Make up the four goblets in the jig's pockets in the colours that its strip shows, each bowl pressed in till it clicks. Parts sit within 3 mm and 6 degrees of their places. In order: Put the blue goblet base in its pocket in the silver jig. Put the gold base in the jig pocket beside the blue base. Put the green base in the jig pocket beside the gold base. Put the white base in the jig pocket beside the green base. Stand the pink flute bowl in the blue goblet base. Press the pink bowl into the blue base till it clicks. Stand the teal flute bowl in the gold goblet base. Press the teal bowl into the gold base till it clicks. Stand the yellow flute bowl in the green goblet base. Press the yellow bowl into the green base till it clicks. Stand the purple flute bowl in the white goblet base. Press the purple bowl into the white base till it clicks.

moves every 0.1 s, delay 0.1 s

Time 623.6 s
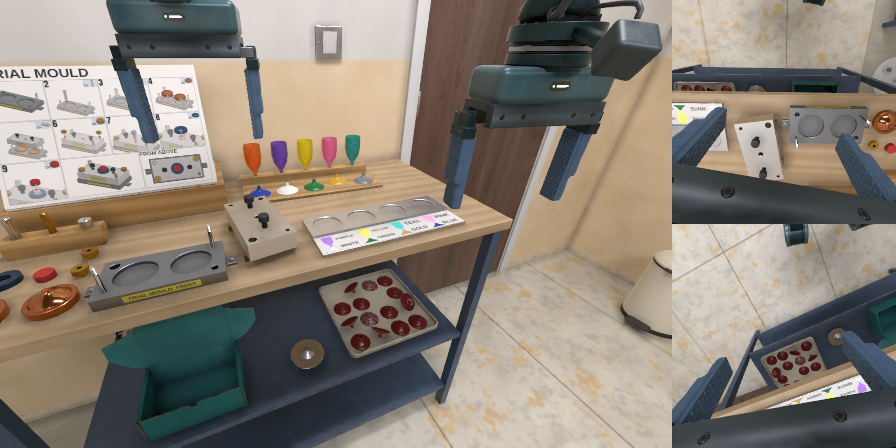C531 R547536322500600499402500481110e605494276 L463523335500600500402500481110e433486268 E490530

hold
E510502
E534506
E568512
E600518
E621522
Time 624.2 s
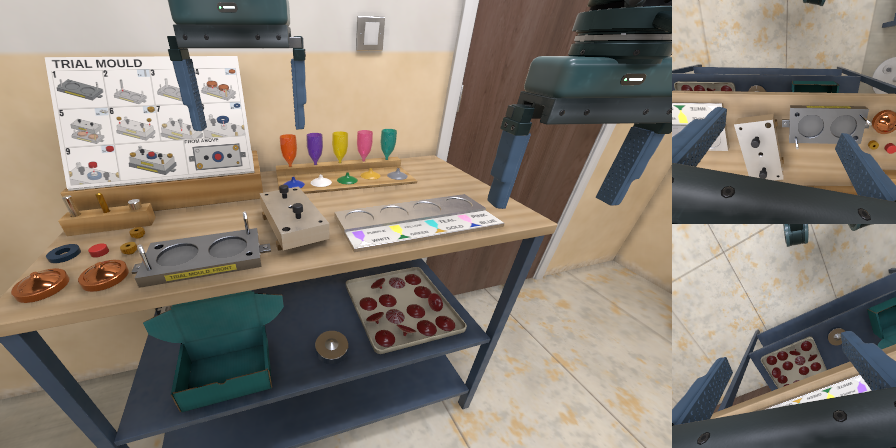C534 R573535306500600499400500509110e615492246 L495521342500600500400500510110e448485286 E507533

E624522
E611520
E582514
hold
hold
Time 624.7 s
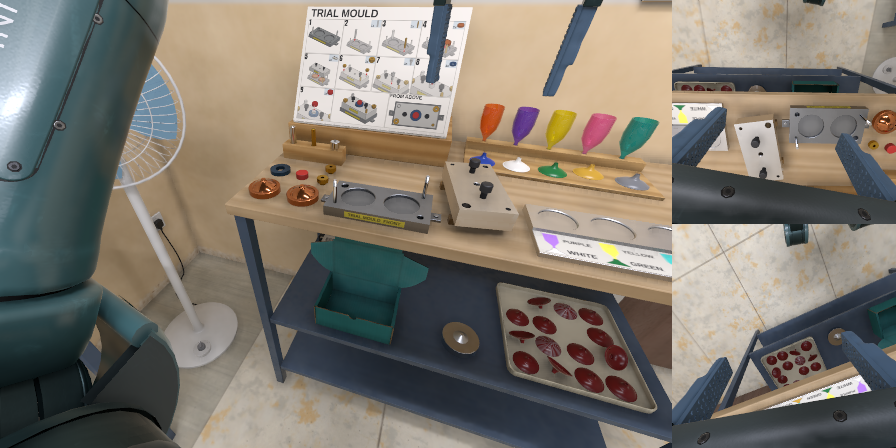C539 R602533266500600499416500554110e612490193 L550519334500600500416500554110e482483305 E534538

hold
hold
hold
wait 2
R500498500 L500498500
R500493500e500493500 L500493500e500493500
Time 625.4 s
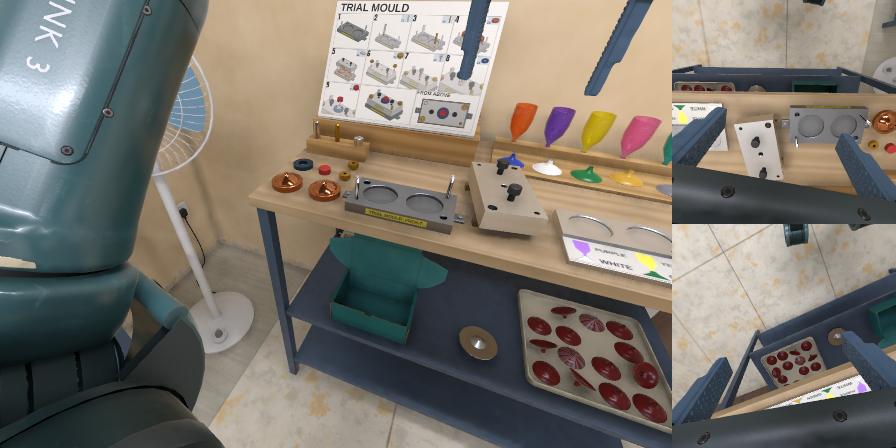C539 R602532264500600499416500555110e612490191 L551519333500600500417500555110e483483305 E535538

R500485500e500485500 L500486500e500485500
R500478500e500479500 L500478500e500479500
R500473500e499477500 L500473500e502478499
R500474500e499476500 L500474500e502478499
R500478500e500478500 L500478500e500478500
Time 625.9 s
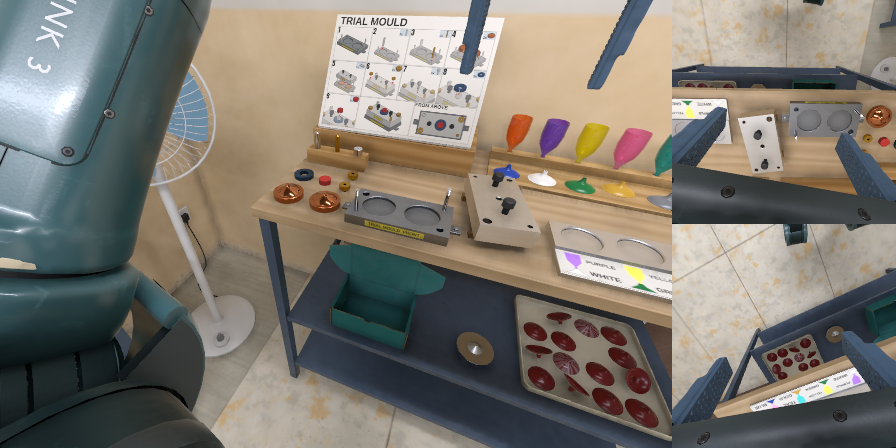C539 R602531264500600500416500555110e611490192 L551517333500600500417500555110e484483305 E535538

R500480500e500478500 L500479500e500478500
R500479500e500478500 L500478500e500479500
R500478500e500479500 L500478500e500479500
R500479500e500479500 L500480500e499479500
R500484500e501480500 L500484500e498479501
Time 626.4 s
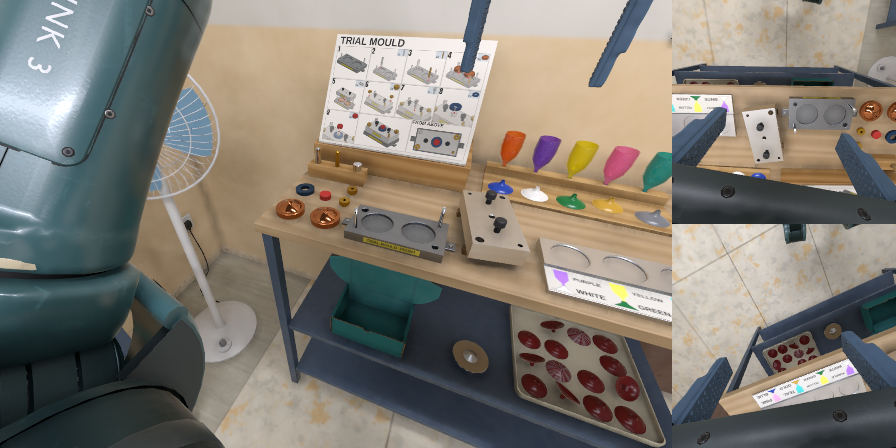C539 R602531264500600499416500555110e611490192 L551518333500600500417500555110e484483305 E535538

R500492500e502487499 L500491500e497484502
hold
hold
hold
hold
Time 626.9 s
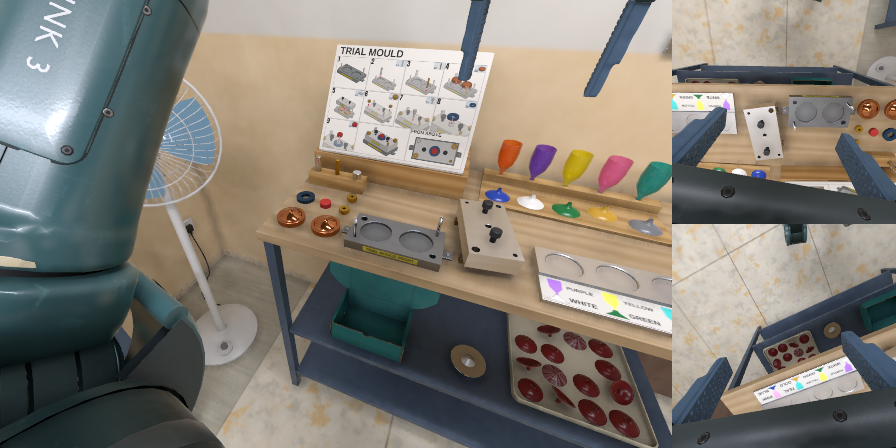C539 R602533264500600499416500555110e612490191 L551519333500600500417500555110e483483306 E535538

hold
L500500500 B502499499
B506495496
B512491492
B517486488
B523482484
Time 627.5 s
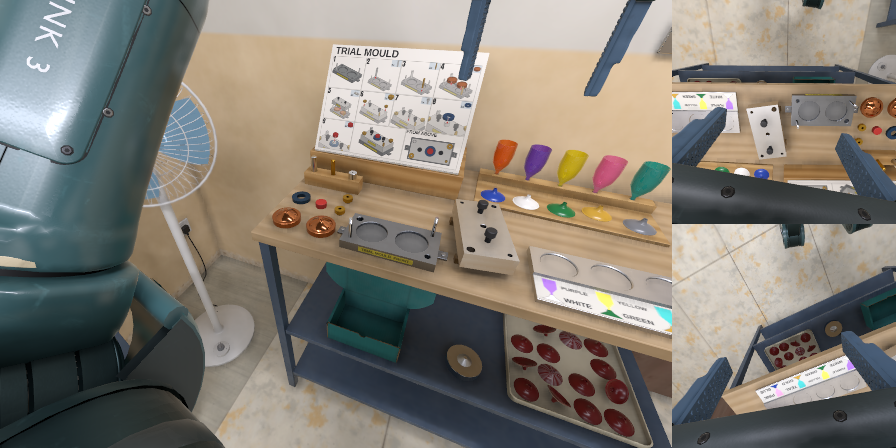C539 R602533264500600500416500555110e613490191 L551519333500600500417500555110e485483306 E535538

B528478480
B533474477
B537470474
B541468472
B544465470
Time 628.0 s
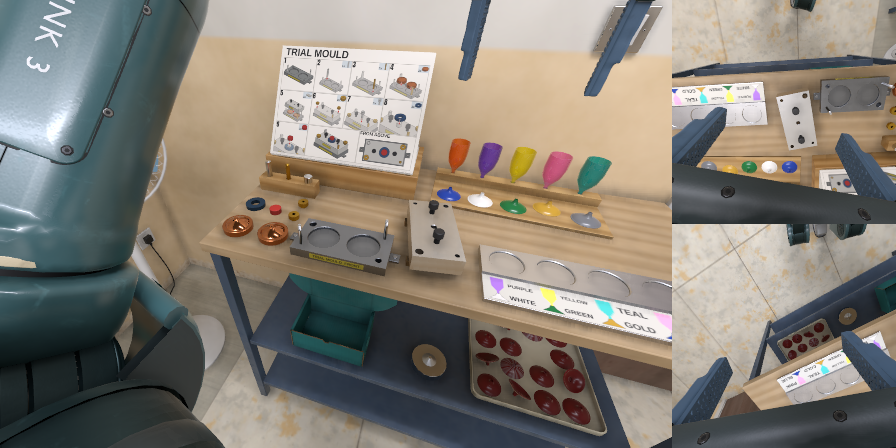C539 R602533264500600499416500555110e614490191 L551519333500600500417500555110e487483307 E535538

B546463468
B549461466
B550460465
B551459464
B551458464
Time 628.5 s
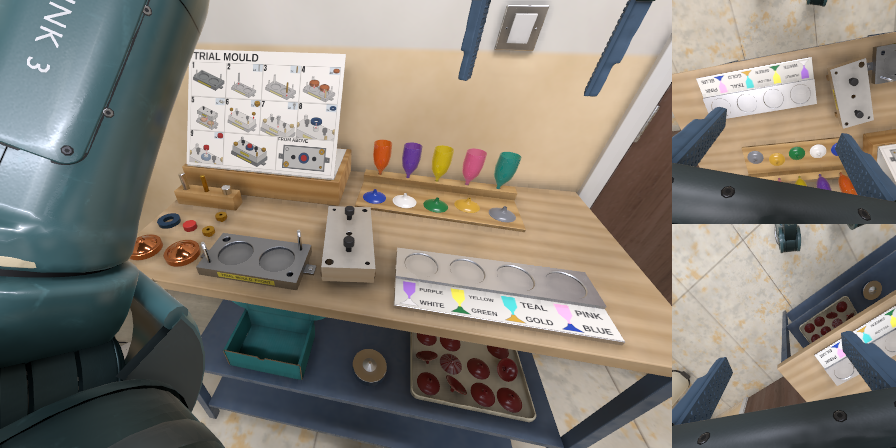C539 R602533264500600499416500555110e612490191 L551519333500600500417500555110e483483306 E535538

B550459465
B549460465
B548461466
B546463468
B543466470
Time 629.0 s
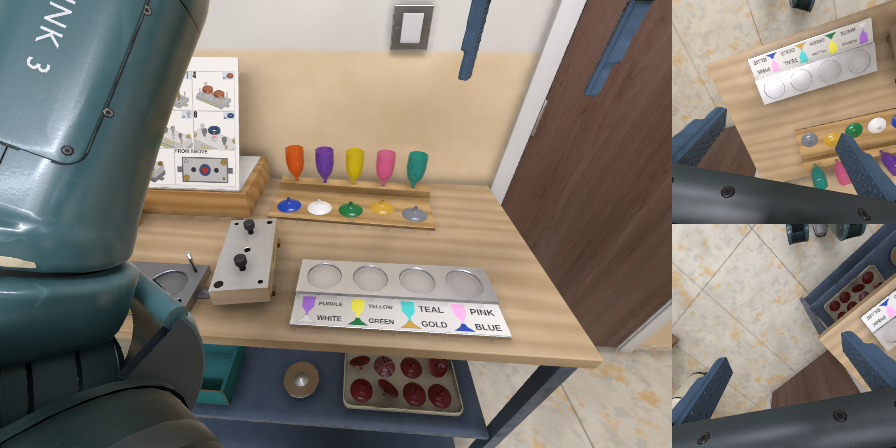C539 R602533264500600499416500555110e614490191 L551519333500600500417500555110e487483307 E535538

B540469472
B536472475
B531475478
B527478481
B522483485
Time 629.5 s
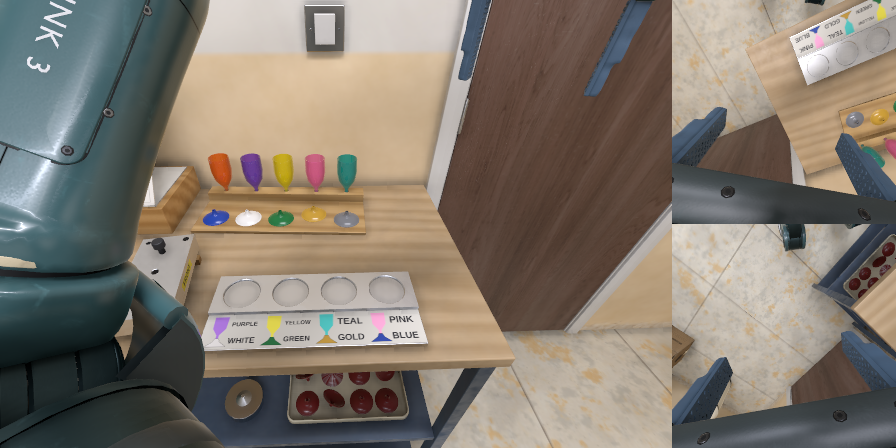C539 R602533264500600499416500555110e612490191 L551519333500600500417500555110e483483306 E535538

B516487489
B510492493
B505496496
hold
hold
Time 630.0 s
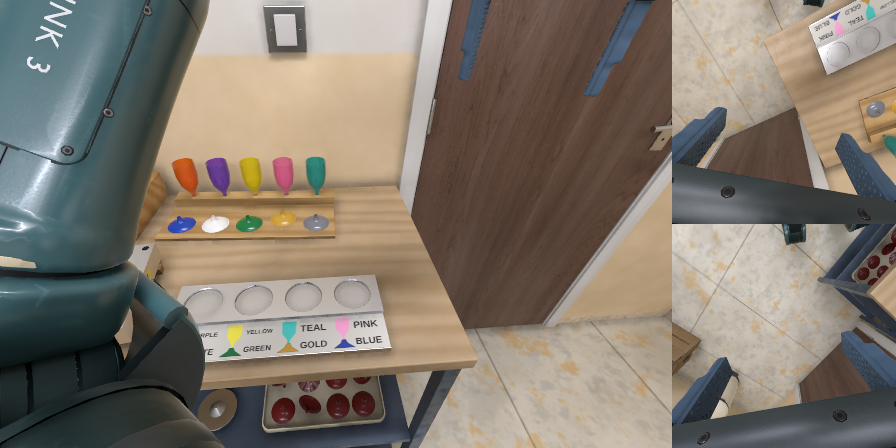C539 R602533264500600499416500555110e612490191 L551519333500600500417500555110e483483306 E535538

hold
hold
hold
L496502502500499500460
L490505504500498500460e487500507
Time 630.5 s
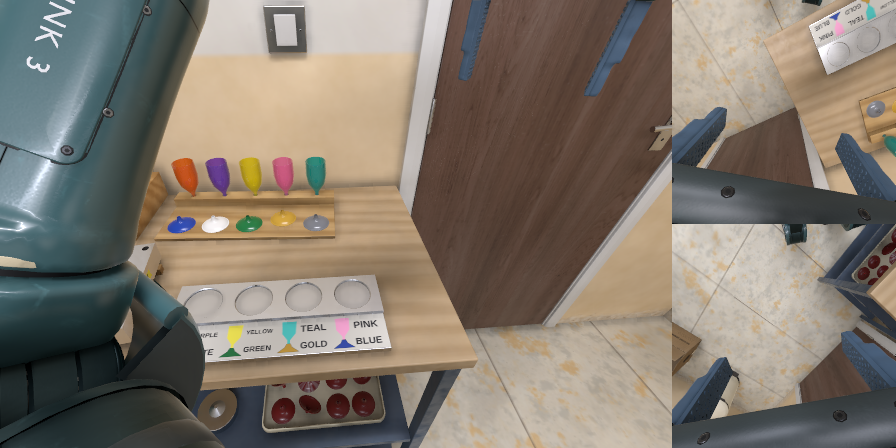C539 R602533264500600499416500555110e612490191 L551519333500600500417500555110e482483306 E535538

L480510507501497500460e475500513
L472514510502495500460
L463519513502493500460
L457522515502492499460e452505516
L453524517502492499460e449510518
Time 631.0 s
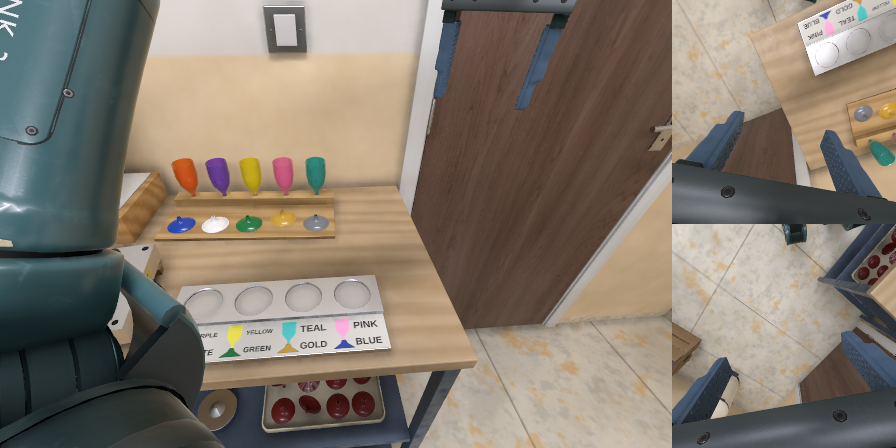C539 R602533264500600499416500555110e612490192 L537527338500600503412499548069e463483312 E535538

L453524517502492500462e451516518
L453524517502492500500e453518515
L454524517502492500500e454523514
L453524517503491500500e455524509
L452525517503491500500e456528508
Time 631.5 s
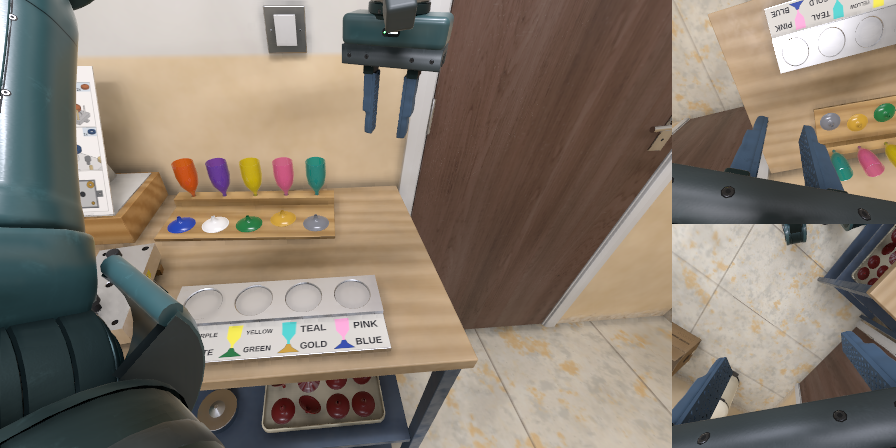C539 R602533264500600500416500555110e612491191 L512539346501600507406498534027e438494319 E535538

L453524516502492500500e458530505
L453523517502492500500e460530502
L453524517502492500500e461535501
L453524517502492500500
L453525517502491500500
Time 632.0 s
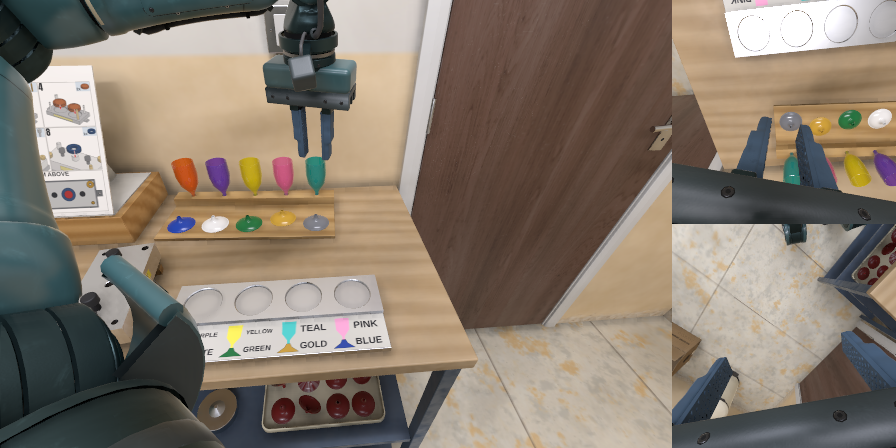C539 R602533264500600500416500555110e612490191 L485553355500599512402498518027e416511320 E535538

L453524516503491501500
L453523516503492501500e470539490
L453523516503492500500e473539488
L453524517502492500500
L454524517502492500500
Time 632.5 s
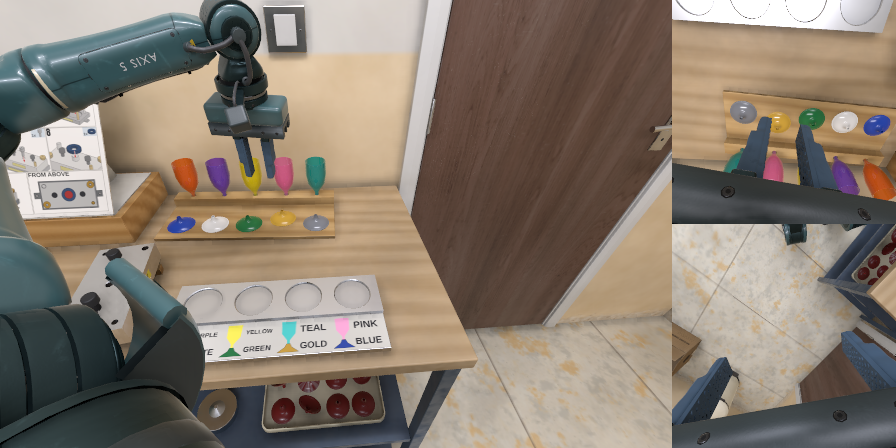C539 R602533264500600499416500555110e612490191 L462564363498599517400498504027e401530313 E535538

L453524517502492500500
L453524517503491500500
L452524517503491500500
L453524516503492500500
L453524516503492500500
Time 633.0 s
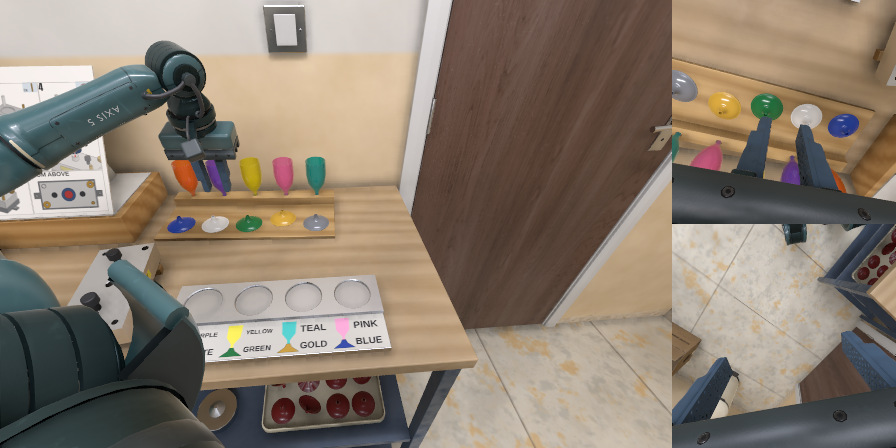C539 R602533264500600499416500555110e612490191 L437576371496598520401498489027e393546304 E535538

L453524517503492500500
L454523517503491500500
L457522515502491500500
L467518512502493500500
L476517510502495500500
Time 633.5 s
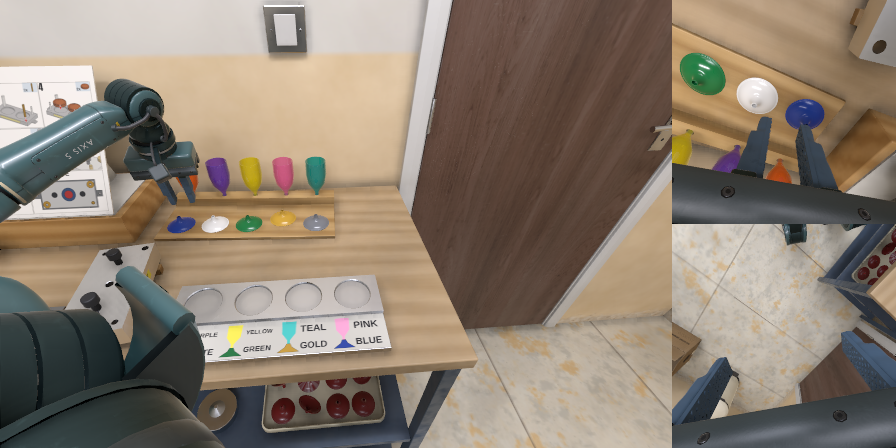C539 R602533264500600499416500555110e612490191 L412589380493597524404500473027e390551298 E535538

L482521509
L486525509
L492521507
L496514505
L499507502
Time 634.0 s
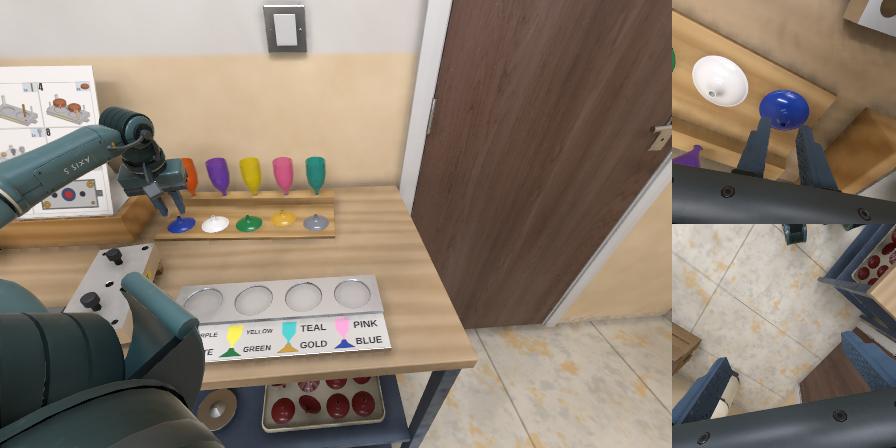C539 R602533264500600499416500555110e612490191 L406599384493597525404500471027e390551297 E535538

hold
hold
hold
L500502502
L500504504500499501496e501493503
L499507505e501491503
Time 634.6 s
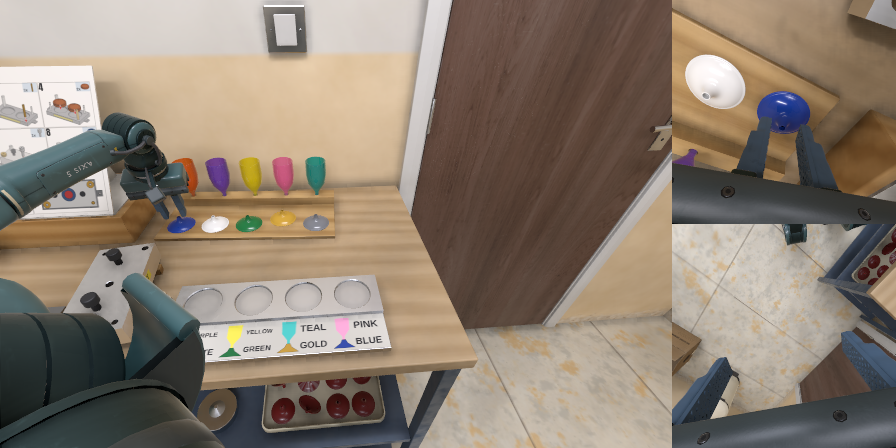C539 R602533264500600499416500555110e612490191 L406601384492597525404500470025e390550298 E535538

L499509505e502492505
L499509504e501495502
L500507503e501496502
hold
hold
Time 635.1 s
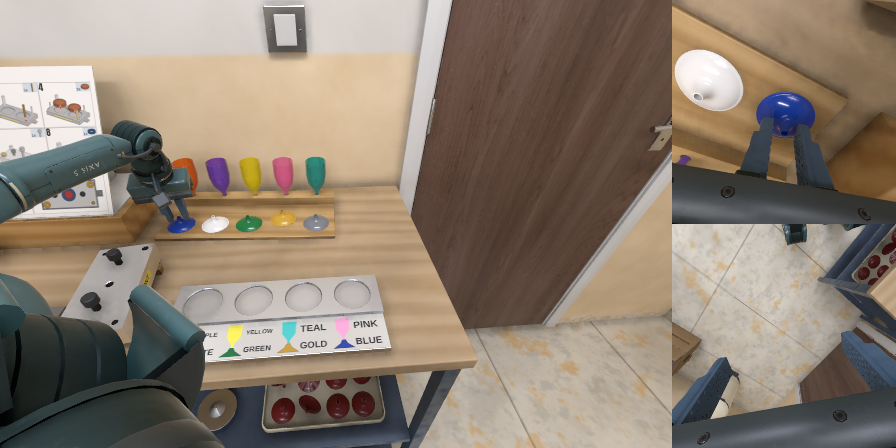C539 R602533264500600499416500555110e612490191 L406605386492597525405499470023e391547300 E535538

hold
L500500500500500500486
hold
hold
hold
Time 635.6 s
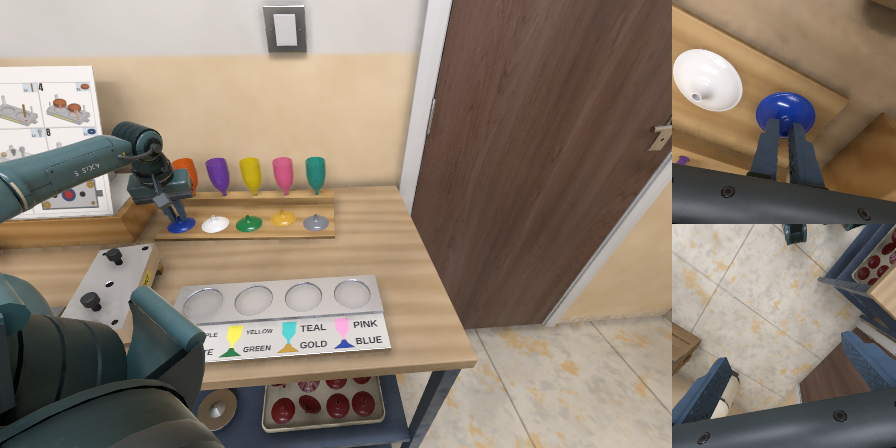C539 R602533264500600499416500555110e612490191 L406605386492597525405499470009e391547300 E535538

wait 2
L500495500
L500489500
L503479499
L507474496
L518479491500501500500
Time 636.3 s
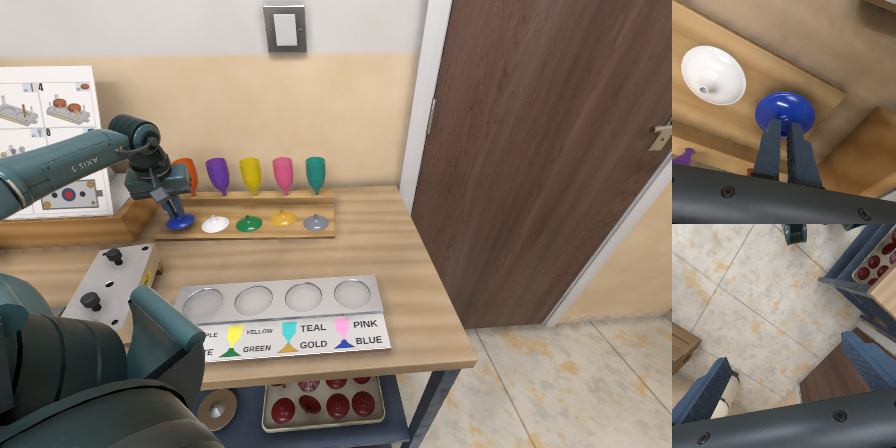C539 R602533264500600499416500555110e612490191 L407597386492597525405500470009e390547300 E535538

L530489485500502500500
L541496480500503500500
L547499478500503500500
L550500476500503500500
L550500475499503499500
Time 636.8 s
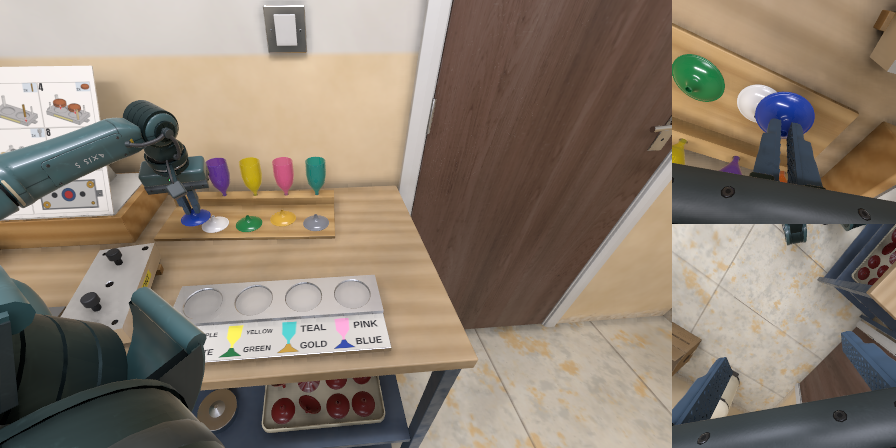C539 R602533264500600499416500555110e612490192 L428594376493596526403499475009e390547299 E535538

L549499476499504499500
L550500476500504500500
L550500476500503500500
L551500475500503499500
L550499476500503499500
